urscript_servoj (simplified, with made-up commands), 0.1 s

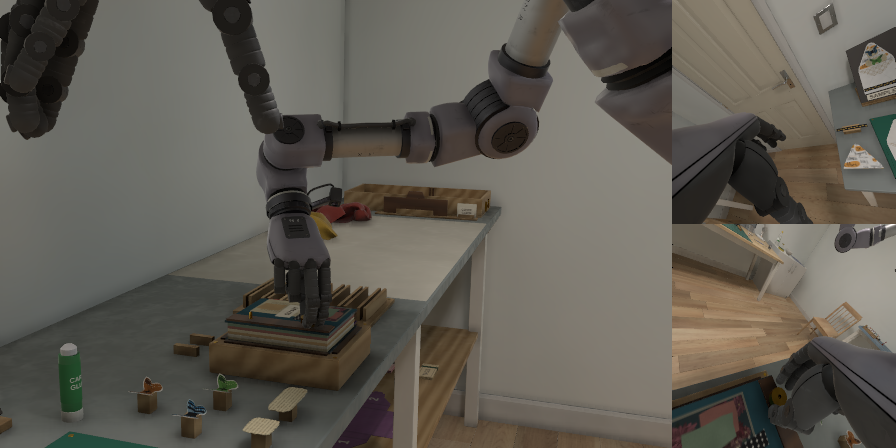R joints -2 32 90 69 -92 -96, 342 -370 97, 0 0 -100, -11 99 0, 28, tips 15 25 125, 22 68 126, 5 68 125, -11 40 66, -27 38 59. L joints 26 16 116 -164 104 -172, 527 210 393, 0 -1 -100, -100 0 0, 96, tips 15 12 123, 26 -105 124, 5 -106 125, -16 -106 122, -40 -102 103. Torso joints 714. Base. Camera 515 620 407, -20 -96 -18, -98 20 1
right: servoj([-0.0342, 0.5629, 1.5774, 1.2041, -1.6065, -1.6728])
right: rq_move(180)
right: set_thumb([0.015, 0.025, 0.125])
right: set_index([0.022, 0.068, 0.126])
right: set_middle([0.005, 0.068, 0.125])
right: set_ring([-0.011, 0.040, 0.066])
right: set_little([-0.027, 0.038, 0.059])
left: servoj([0.4540, 0.2768, 2.0247, -2.8603, 1.8145, -3.0103])
left: rq_move(0)
left: set_thumb([0.015, 0.012, 0.123])
left: set_index([0.026, -0.105, 0.124])
left: set_middle([0.005, -0.106, 0.125])
left: set_ring([-0.016, -0.106, 0.122])
left: set_little([-0.040, -0.102, 0.103])
set_torso([0.714])
set_base([0.000, 0.000, 0.0000])

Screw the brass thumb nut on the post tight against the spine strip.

right: servoj([-0.0418, 0.5592, 1.5782, 1.2007, -1.5983, -1.6729])
right: rq_move(207)
right: set_thumb([0.015, 0.030, 0.125])
right: set_index([0.021, 0.061, 0.125])
right: set_middle([0.005, 0.063, 0.125])
right: set_ring([-0.012, 0.040, 0.066])
right: set_little([-0.027, 0.037, 0.059])
left: servoj([0.4537, 0.2776, 2.0251, -2.8596, 1.8146, -3.0101])
set_base([0.000, 0.000, -0.0001])
